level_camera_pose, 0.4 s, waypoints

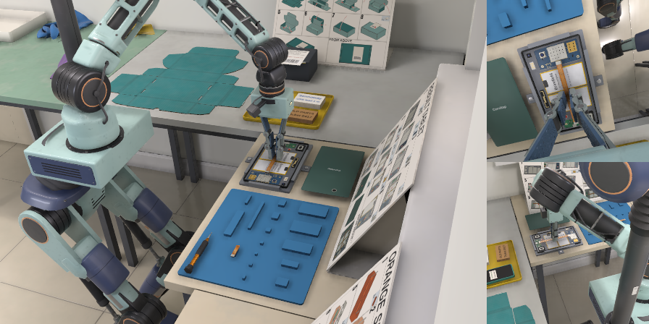R 23 824 1231, 0 100 0, -93 0 37, 10. Base. Camera 1642, -4 57 82, 100 8 0
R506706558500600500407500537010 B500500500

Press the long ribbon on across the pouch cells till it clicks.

R506707558500600500407500537009
